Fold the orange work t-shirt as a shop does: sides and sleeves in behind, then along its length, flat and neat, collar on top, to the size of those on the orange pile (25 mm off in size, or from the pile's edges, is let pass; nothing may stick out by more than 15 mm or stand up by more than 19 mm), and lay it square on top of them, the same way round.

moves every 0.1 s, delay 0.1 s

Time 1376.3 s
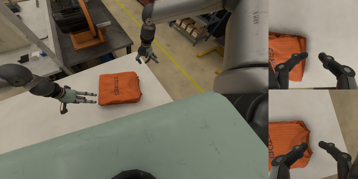C563 R519628370499600504599500511022t500480645i523602629m500520647r477603629e579522335 L414637296513599505402514489022t500521645i523398629m500481647r477398629e359540241

hold
hold
hold
hold
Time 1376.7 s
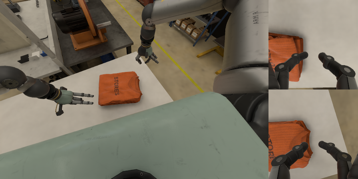C563 R520628370499600504599500511022t500480645i523602629m500520647r477603629e579523335 L411637295514599505402514489022t500521645i523398629m500481647r477398629e358541237

hold
hold
L502499499
hold
hold
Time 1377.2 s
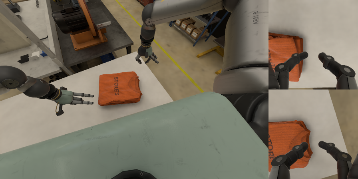C563 R519628370499600504599500511022t500480645i523602629m500520647r477603629e579522335 L411637295513599505402514489022t500521645i523398629m500481647r477398629e358541237

hold
L517500503
L534500507500500501500
L543501510500500502500
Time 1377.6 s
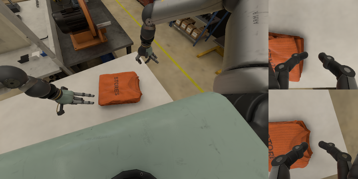C563 R520628370499600504599500511022t500480645i523602629m500520647r477603629e579523335 L416637296513599505402514489022t500521645i523398629m500481647r477398629e360541245

L545501511500500502500e518495551
L547503510500500502500e525496555
L545504510501500502500e528499552
L542505508501500502500e529501547
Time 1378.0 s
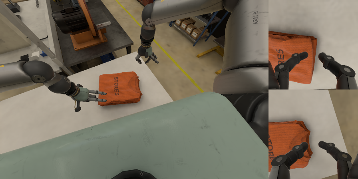C563 R519628370499600504599500511022t500480645i523602629m500520647r477603629e579522334 L432638300510599505401510489022t500521645i523398629m500481647r477398629e367539262

L538506507
L533508506500500501500
L527510506500500502500
L520511505500500502500
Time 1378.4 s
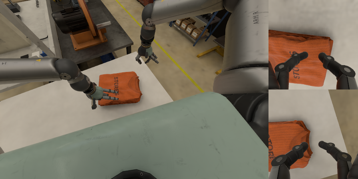C563 R519628369499600504599500511022t500480645i523602629m500520647r477603629e579522335 L449642303507600505401508489022t500521645i523398629m500481647r477398629e380541280

L515511503501500502500
L509512500501500502500
L505513499
L501518499500500501500
